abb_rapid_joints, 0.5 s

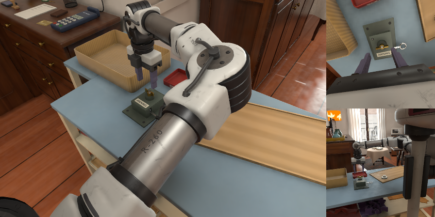R joints 3 105 -97 81 -74 85 74, 708 360 121, 0 1 -100, 4 -100 -1, 58. Torso joints 576. Base. Camera 340 -130 576, 48 54 -70, 72 -70 -5
MoveAbsJ [3.1,104.8,-97.4,81.0,-73.8,84.7,73.7], vmax, fine, tool0;
g_MoveTo 58.1;
Set_torso [575.9];
Set_base [0.0,0.0,0.0];

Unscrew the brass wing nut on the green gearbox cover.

MoveAbsJ [3.6,101.8,-100.0,82.3,-76.5,81.3,74.2], vmax, fine, tool0;
Set_base [-0.1,-0.1,0.0];
